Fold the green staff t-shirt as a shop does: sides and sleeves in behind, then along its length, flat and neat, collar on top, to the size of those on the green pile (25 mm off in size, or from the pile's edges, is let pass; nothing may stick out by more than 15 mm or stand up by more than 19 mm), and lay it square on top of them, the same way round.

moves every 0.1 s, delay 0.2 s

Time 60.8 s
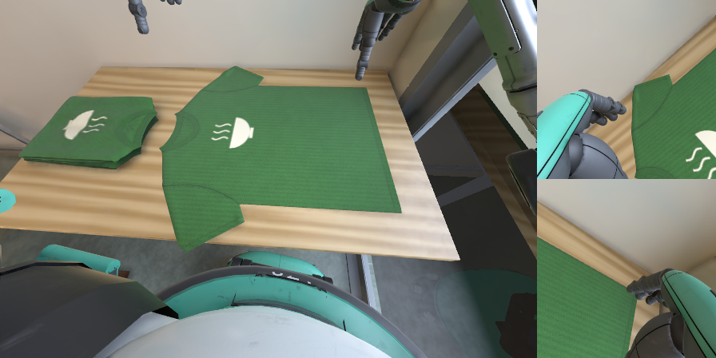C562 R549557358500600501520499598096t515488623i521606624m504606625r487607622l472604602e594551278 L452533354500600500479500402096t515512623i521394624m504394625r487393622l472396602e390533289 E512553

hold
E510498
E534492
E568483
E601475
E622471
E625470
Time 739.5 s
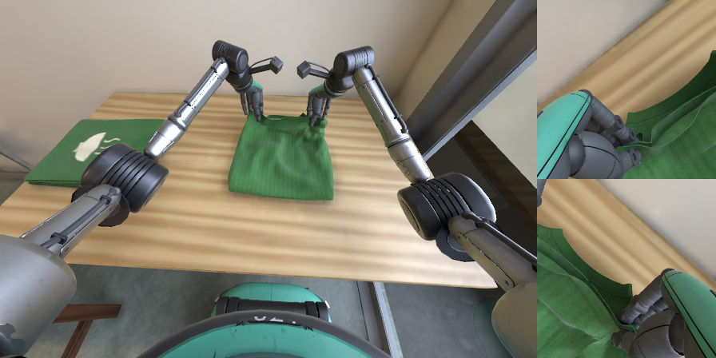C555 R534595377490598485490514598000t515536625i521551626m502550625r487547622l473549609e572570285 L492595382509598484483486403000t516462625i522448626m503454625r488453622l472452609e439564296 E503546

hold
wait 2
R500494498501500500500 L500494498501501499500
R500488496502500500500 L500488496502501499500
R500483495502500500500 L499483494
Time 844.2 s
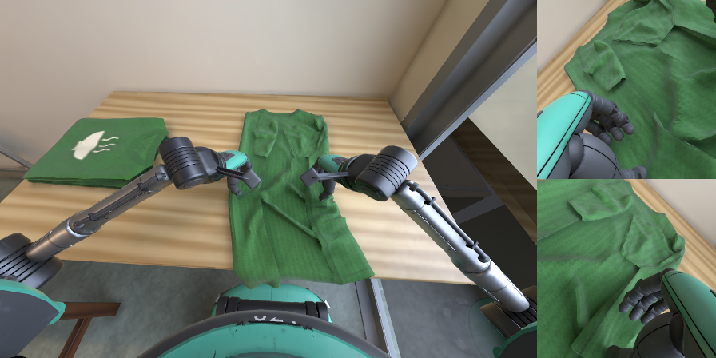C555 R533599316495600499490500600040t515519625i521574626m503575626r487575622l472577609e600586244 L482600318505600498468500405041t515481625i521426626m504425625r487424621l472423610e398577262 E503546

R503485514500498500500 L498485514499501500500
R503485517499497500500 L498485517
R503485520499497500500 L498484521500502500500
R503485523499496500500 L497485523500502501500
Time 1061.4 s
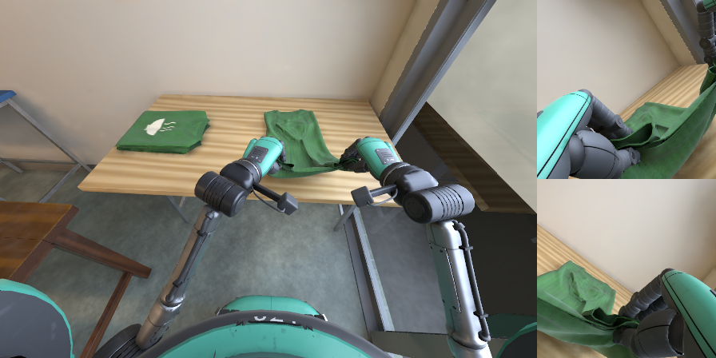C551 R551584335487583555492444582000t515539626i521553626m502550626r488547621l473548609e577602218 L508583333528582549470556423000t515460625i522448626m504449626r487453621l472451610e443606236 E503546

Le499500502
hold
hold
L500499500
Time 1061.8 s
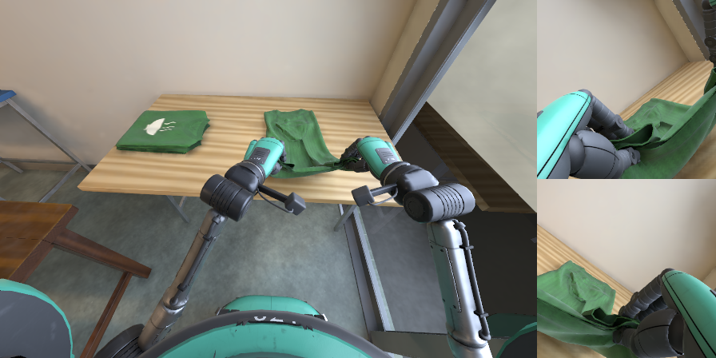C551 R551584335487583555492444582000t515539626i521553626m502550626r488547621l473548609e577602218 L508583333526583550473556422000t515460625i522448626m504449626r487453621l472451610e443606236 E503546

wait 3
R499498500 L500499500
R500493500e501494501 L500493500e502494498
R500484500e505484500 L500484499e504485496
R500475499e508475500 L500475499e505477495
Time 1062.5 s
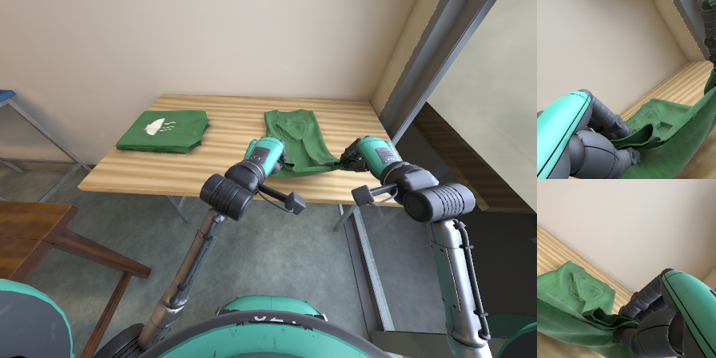C551 R551583335487583555492444582000t515539626i521553626m502550626r488547621l473548609e577602219 L508583333527583550473556422000t515460625i522448626m504449626r487453621l472451610e443606237 E503546

R500472498e508473501 L500473499e505475497
R500472499e508474502 L500473499e505476498
R500476500e507475501 L500476500e503477498
R500482501e506475498 L499481501e502477496
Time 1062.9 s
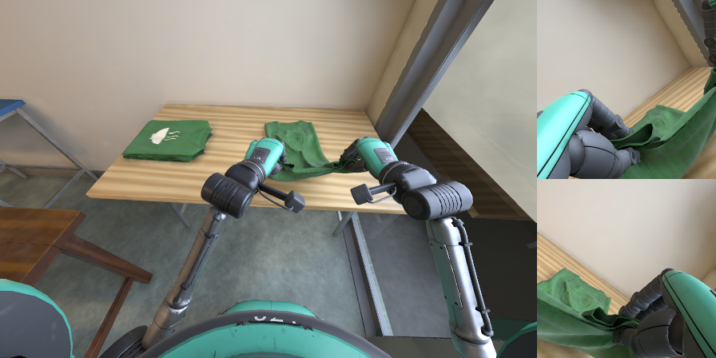C549 R551582338487582555492444582000t515539626i521553626m502550626r488547621l473548609e581602223 L508582336527582550473556422000t515460625i522448626m504449626r487453621l472451610e446606239 E503546

R500489500e504477494 L499489501e500479492
R500496500e503486496 L500496500
hold
hold
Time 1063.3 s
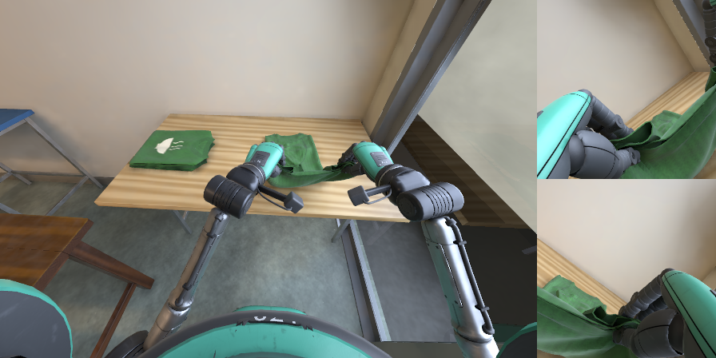C548 R551585341487583555492444582000t515539626i521553626m502550626r488547621l473548609e583601224 L508585339527582550473556422000t515460625i522448626m504449626r487453621l472451610e446607239 E503546

hold
hold
hold
hold
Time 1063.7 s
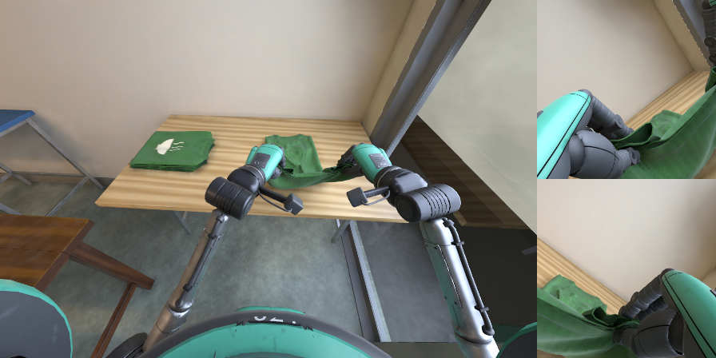C548 R551585340487583555492444582000t515539626i521553626m502550626r488547621l473548609e583601224 L508585338527583550473556422000t515460625i522448626m504449626r487453621l472451610e446607239 E503546

hold
hold
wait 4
B503500500
B508500500
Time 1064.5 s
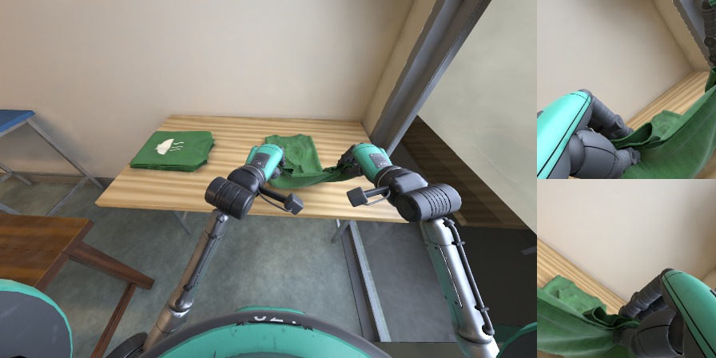C548 R551585341487583555492444582000t515539626i521553626m502550626r488547621l473548609e583601224 L508585338527582550473556422000t515460625i522448626m504449626r487453621l472451610e446607239 E503546

B516501500
B523501500
B529501500
B534501501
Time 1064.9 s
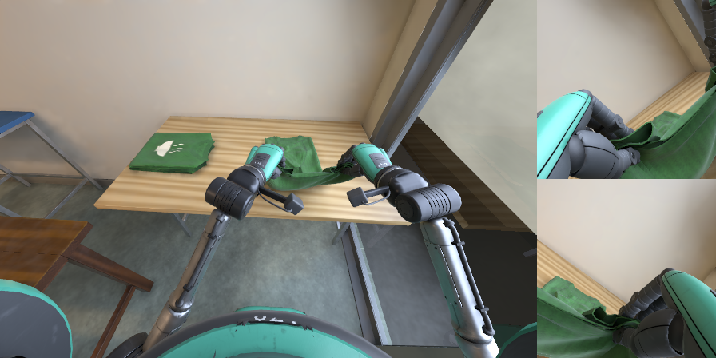C547 R551585341487582555492444582000t515539626i521553626m502550626r488547621l473548609e583601225 L508585339527582550473556422000t515460625i522448626m504449626r487453621l472451610e446607240 E503546

B539502501
B543502501
B545502500
B547502500
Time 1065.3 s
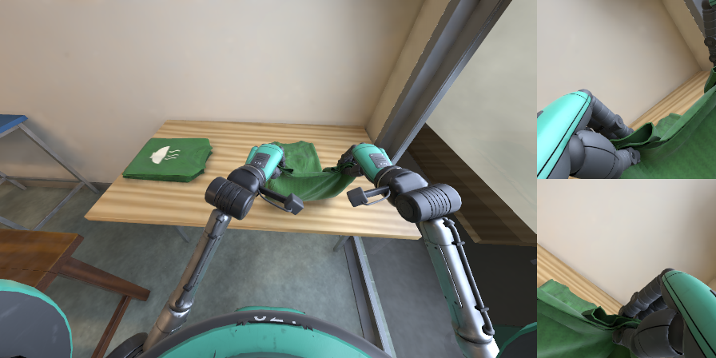C548 R551585341487582555492444582000t515539626i521554626m502550626r488547621l473548609e583601225 L508585338527582550473556422000t515460625i522448626m504449626r487453621l472451610e446607240 E503546

B547502500
B547502501
B546502501
B544502501
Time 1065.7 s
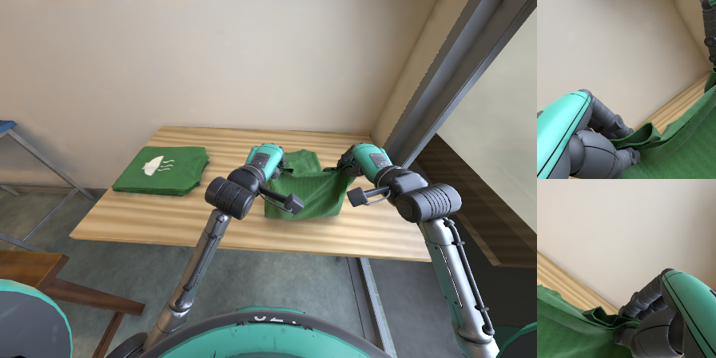C548 R551585340487583555492444582000t515539626i521554626m502550626r488547621l473548609e583601224 L508585338527583550473556422000t515460625i522448626m504449626r487453621l472451610e446607239 E503546

B540501500
B535501500
R500499498 B530501500
B524501501
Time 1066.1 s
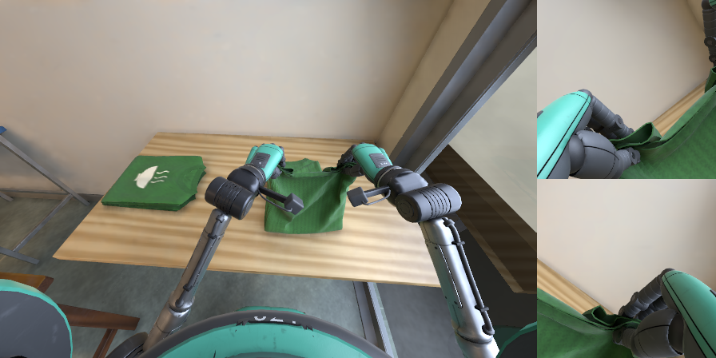C548 R551585340487583555492444583000t515539626i521554626m502550626r488547621l473548609e583601223 L508585338527583550473556422000t515460625i522448626m504449626r487453621l472451610e446607238 E503546

B517501500
B510501500
hold
hold
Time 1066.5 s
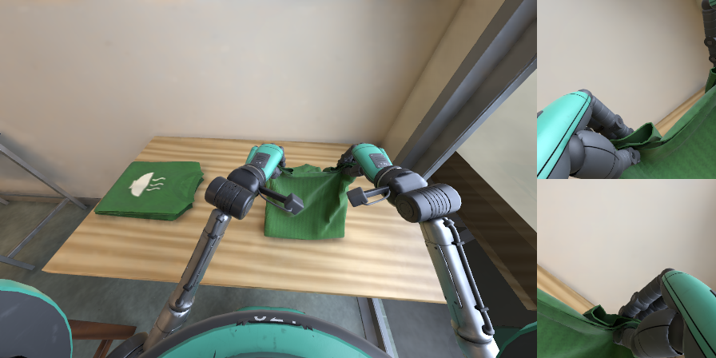C548 R551585340487583555492444582000t515539626i521554626m502550626r488547621l473548609e583601223 L508585338527583550473556421000t515460625i522448626m504449626r487453621l472451610e446607238 E503546

hold
hold
hold
hold
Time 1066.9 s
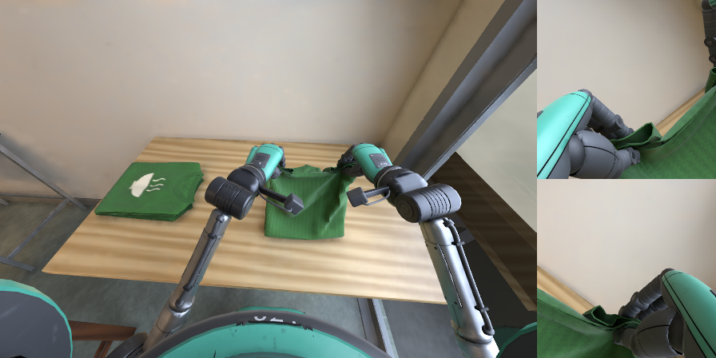C548 R551585341487582555492444582000t515539626i521554626m502550626r488547621l473548609e583601224 L508585338527582550473556422000t515460625i522448626m504449626r487453621l472451610e446607239 E503546

hold
hold
hold
hold
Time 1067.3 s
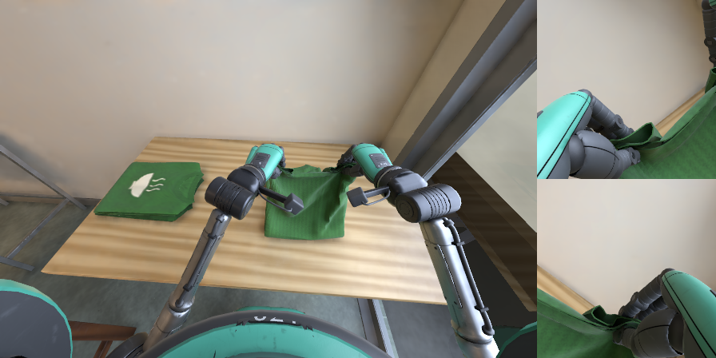C548 R551585340487583555492444582000t515539626i521554626m502550626r488547621l473548609e583601224 L508585338527582550473556422000t515460625i522448626m504449626r487453621l472451610e446607239 E503546

hold
R500500504499500500500 L500500505499499500500e500499507
R500501509497499500500 L501500509497498501500e499499515
R501502513496498500500 L501501513496498501500e496498523
R501503515495498500500 L501503516495498501500e493497527
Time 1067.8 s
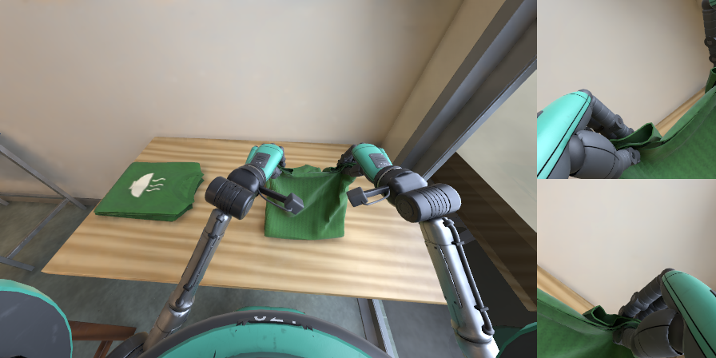C548 R551585342487583554492444583000t515539626i521554626m502550626r488547621l473548609e583601227 L508585340526583549474555421000t515460625i522448626m504449626r487453621l472451610e446606242 E503546

R501503516494498500500 L500504517495497501500e492495529
R500503517494499500500 L500504518495497501500e492493530
R501505518494499500500 L500505519495497502500e492492530
R500506518494498500500 L500505520494497501500e494490529
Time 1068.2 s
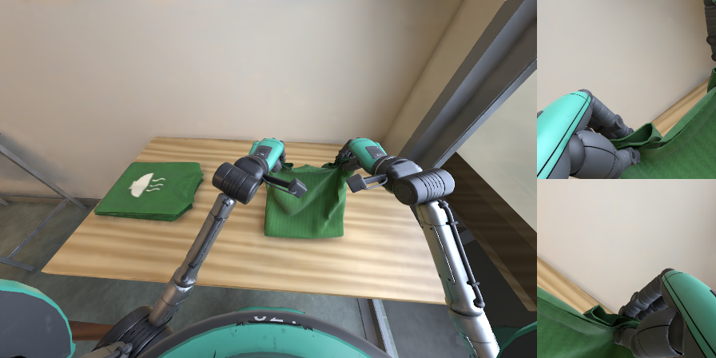C548 R551587347485587547489451586000t515539626i521553626m502550626r488547621l473548609e585600236 L508586345523587544476549417000t515460625i522448626m504449626r487453621l472451610e443604253 E503546

R500507519494498500500 L500507520494496501500e494489528
R501508519494498500500 L500508521494496501500e494488527
R501509518494498500500 L500509520494497501500e494488526
R500509518494498500500 L500509520494497501500e494487525
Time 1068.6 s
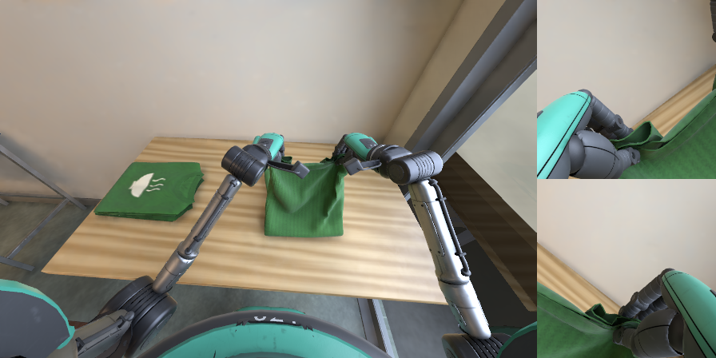C548 R552590355484591539487459590000t515539626i521553626m502550626r488547621l473548609e586599246 L509590353520590538479542412000t515460625i522448626m504449626r487453621l472451610e440600265 E503546

R500510517494498500500 L500510519494497501500e493487523
R500511516495498500500 L500511518494497500500e493486521
R500512515495499499500 L499512516495498500500e493487518
R500513514495499499500 L499512515495498500500e493487517
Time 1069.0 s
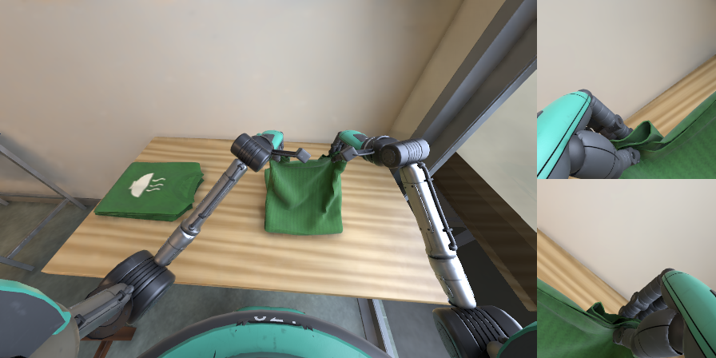C548 R552594362483594531484467593000t515539626i521553626m502550626r488547621l473548609e585596253 L509594361517594531482534408000t515460625i522448626m504449626r487453621l472451610e438595274 E503546

R500513512496499500500 L499512513496498500500e494488515
R500512511497499500500 L499512512496498500500e498491511
R499510509497499500500 L500511510497498500500e502496506
R500508507 L500509508497499500500
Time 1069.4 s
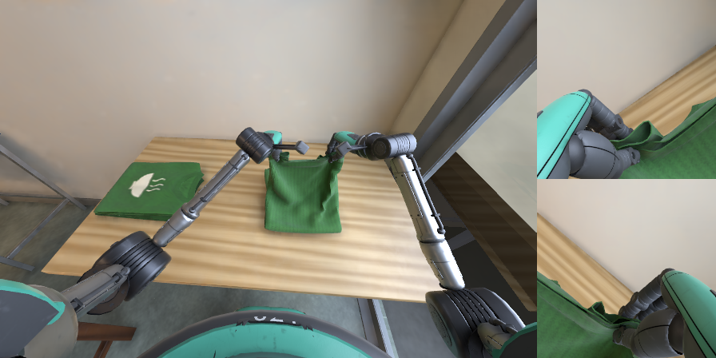C548 R552600367483596524483473595000t515539626i521553626m502550626r488547621l473548609e584595258 L509599367516596525485527405000t515460625i522448626m504449626r487453621l472451610e436590280 E503546

R500504504499500500500 L500505504
hold
hold
hold
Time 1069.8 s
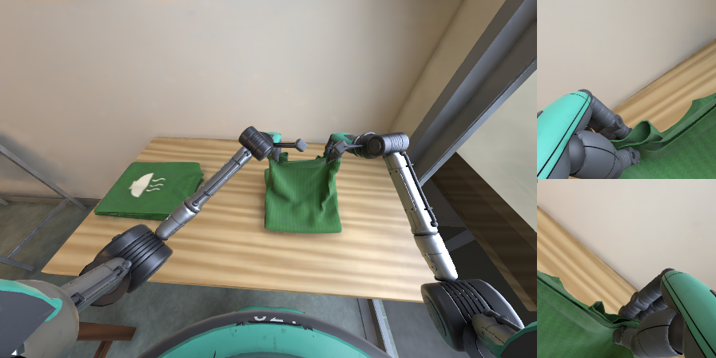C548 R551602370483596521482476595000t515539625i521553626m502550626r488547621l473548609e583594260 L508603370515596522486524404000t515460625i522448626m504449626r487453621l472451610e437589281 E503546

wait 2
R500500500
L500499500
R500499500
Re501504503 Le501504502
Re502507505 L500499500e501508504
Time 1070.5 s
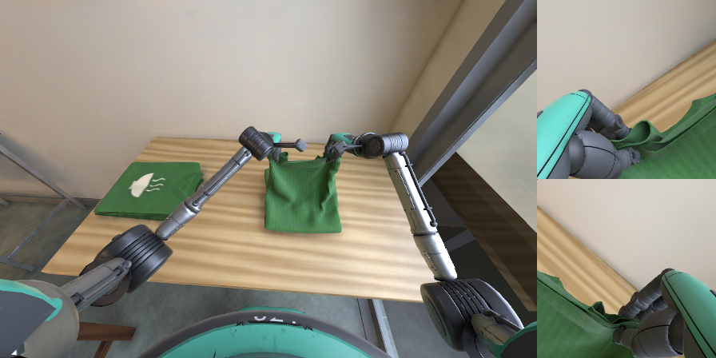C548 R551602370483596522482475595000t515539625i521553626m502550626r488547621l473548609e583594260 L508602370515596522486524404000t515460625i522448626m504449626r487453621l472451610e437589281 E503546

Re502511506 Le501511505
Re502511507 Le501511507
R500498500e502513508 L500498500e502513508
Re502515510 Le502515509
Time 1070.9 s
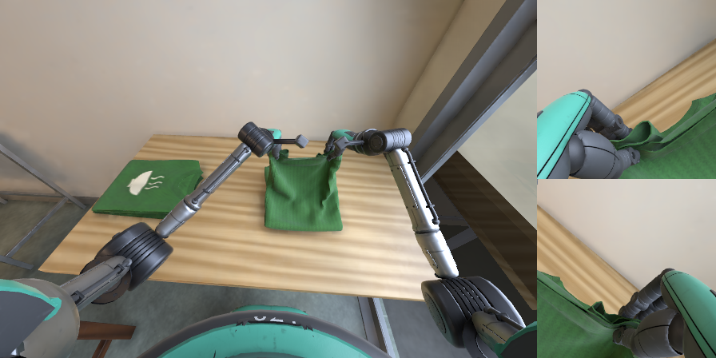C548 R551599369483596522482476595000t515539625i521553626m502550626r488547621l473548609e584594261 L508599369515596522486524404000t515460625i522448626m504449626r487453621l472451610e437589282 E503546

R500498500e502516511 Le502516510
Re503517512 L500498500e503517511
R500498500e503517513 Le504518512
Re502518514 Le504518512
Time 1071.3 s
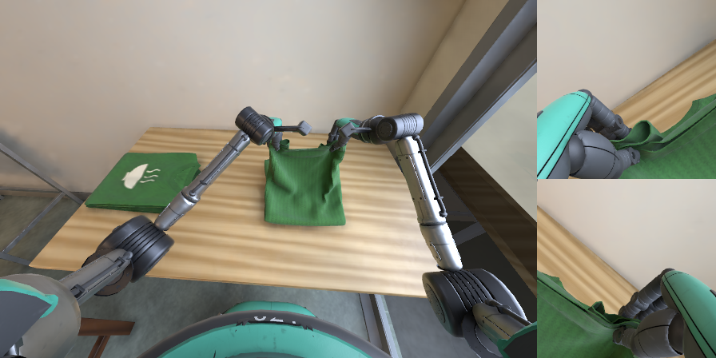C550 R551590366483596522482476595000t515539626i521553626m502550626r488547621l473548609e585592263 L508590366515596522486524404000t515460625i522448626m504449626r487453621l472451610e438588284 E503546

Re502517514 Le504517513
R500498500e502517515 Le504517513
Re502517515 Le505517514
Re502517516 L501499500e506517514
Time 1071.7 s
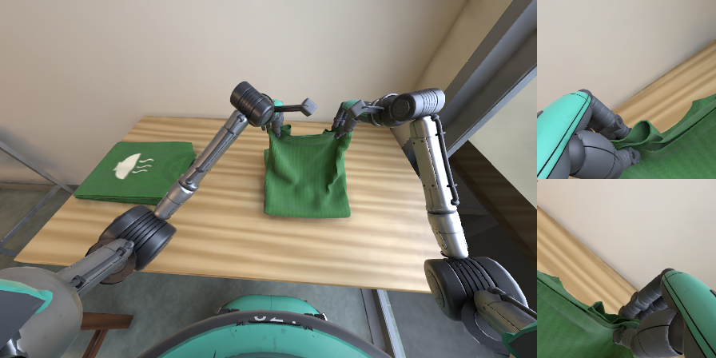C551 R551580363483596522482475595000t515539625i521553626m502550626r488547621l473548609e585589265 L508580363515596522486524404000t515460625i522448626m504449626r487453621l472451610e439585285 E503546

R500499500e502516516 Le506517514
R500500500e502516516 Le506516514
Re501514515 L500499500e505514513
Re501511513 Le504512511
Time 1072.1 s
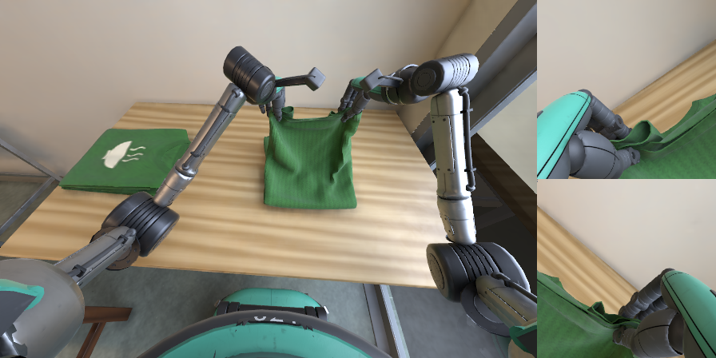C554 R551569359483596522482476595000t515539626i521553626m502550626r488547621l473548609e586586267 L508569359515596522486524404000t515460625i522448626m504449626r487453621l472451610e441581286 E503546

R500499500e501509511 L500500500e504509509
Re501507509 Le503508507
R500501500 L500501499
R500501500e500504504 Le501504503
